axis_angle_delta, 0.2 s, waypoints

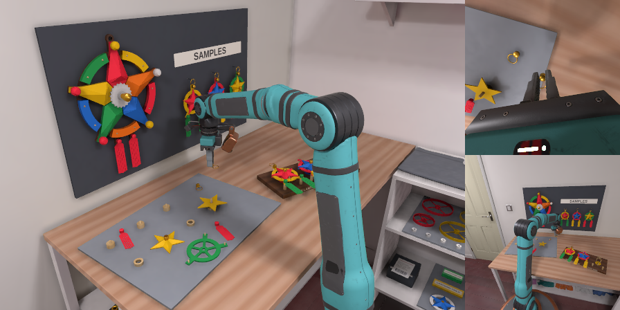R 643 -358 86, 0 0 -100, 26 -97 0, 13. Camera 85 719 708, 36 -82 -44, -92 -39 -1

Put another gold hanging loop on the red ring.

position: -2.3 -1.8 1.2; rotation: 0.01 0.01 1.00 9.9; gripper: 0.0
